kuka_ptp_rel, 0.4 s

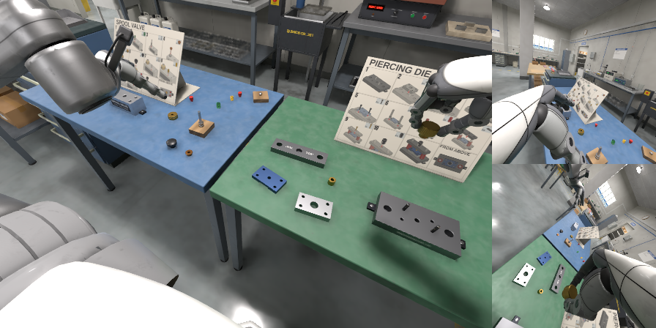R joints 70 52 -36 127 86 -76 -6, 559 -54 339, 33 2 -95, 4 100 3, 13, tips 15 28 134, 17 66 136, 7 49 68, -11 46 61. L joints -30 80 58 144 -135 98 -57, 412 514 331, 75 6 -66, -7 -98 -18, 104, tips 9 10 133, 25 -112 135, 6 -113 135, -11 -113 131. Torso joints 740. Base. Head 33 48. Camera 120 44 587, 56 37 -74, 54 -84 0

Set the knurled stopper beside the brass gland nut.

R: PTP_REL {A1 -0.05, A2 0.04, A3 0.04, A4 0.00, A5 0.03, A6 0.02, A7 -0.06}
R: GRIP(0.0)
L: PTP_REL {A1 0.05, A2 0.10, A3 -0.05, A4 0.03, A5 0.02, A6 0.07, A7 0.09}
SET_base({forward 1.1, left 126.0, turn_left 0.09})
